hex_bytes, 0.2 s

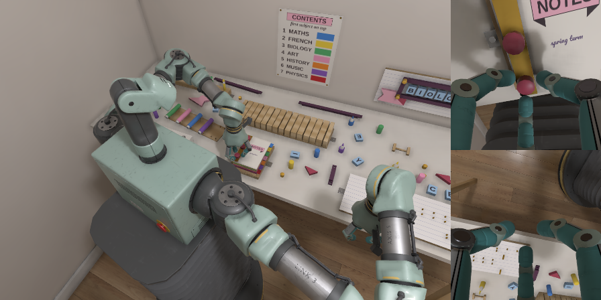R 284 782 323, -1 100 0, -73 0 68, 30, tips 0 -23 146, 20 12 147, -20 11 146. L -49 922 735, 0 100 0, 98 0 -18, 29, tips 0 22 147, 20 -11 147, -19 -12 147. Base. Camera 996, -8 77 63, 99 10 0

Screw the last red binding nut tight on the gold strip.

800800800800800800CA88008008008008008008008008007FD7FE8018048012BBCB8800800800800800800800800800800800800
